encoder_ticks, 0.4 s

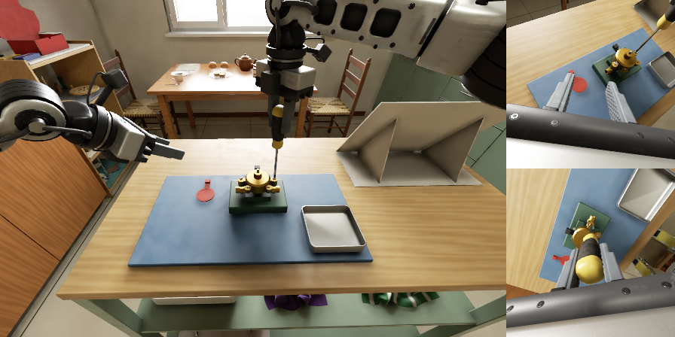R joints 107 21 -95 70 -76 96 105, 526 -106 258, 1 0 -100, -83 -56 0, 29. L joints 88 60 -84 115 -98 46 11, 503 132 225, 51 -55 -67, -74 -68 0, 48. Torso joints 455. Base. Head -6 40. Camera 124 -8 477, 76 -8 -65, -10 -100 0
3263,2285,967,2844,1184,3143,3246,29,3046,2728,1090,3355,937,2577,2170,48,455,0,0,2048,1984,2507

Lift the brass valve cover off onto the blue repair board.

3246,2285,990,2842,1166,3154,2624,19,3046,2727,1090,3354,938,2577,2169,48,455,0,0,2048,1983,2507
